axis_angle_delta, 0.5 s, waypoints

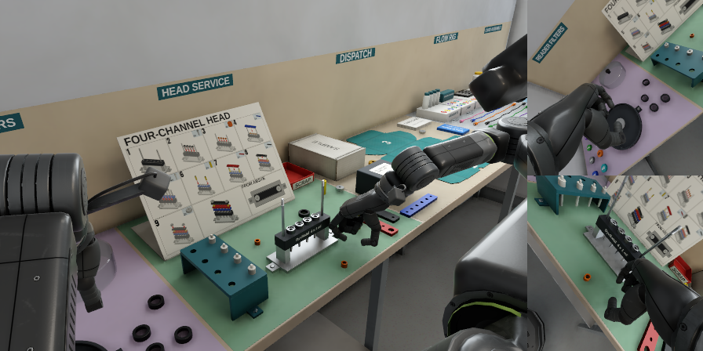R 425 -119 871, -4 8 -100, 91 41 0, 18, tips 17 24 107, 17 70 108, 6 44 74, -10 40 66, -21 39 59. L 439 421 1053, 0 0 -100, -98 17 0, 17, tips 17 -24 107, 17 -69 108, 6 -44 74, -10 -40 66, -21 -39 60. Base. Camera -2 487 1390, 70 -57 -43, -65 -76 -4

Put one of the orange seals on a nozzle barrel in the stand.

right position: -1.9 5.4 1.1; rotation: -0.01 0.01 -1.00 13.9; gripper: 1.4; thumb: 0.0 0.3 -0.1; index: 0.0 -0.4 -0.1; middle: 0.0 0.0 0.0; ring: 0.0 0.1 0.0; little: 0.0 0.0 0.0
left position: 0.0 0.0 0.0; gripper: 1.8; thumb: 0.0 0.0 0.0; index: 0.0 0.0 0.0; middle: 0.0 0.0 0.0; ring: 0.0 0.0 0.0; little: 0.1 0.0 -0.1
base: 0.0 0.0 0.0
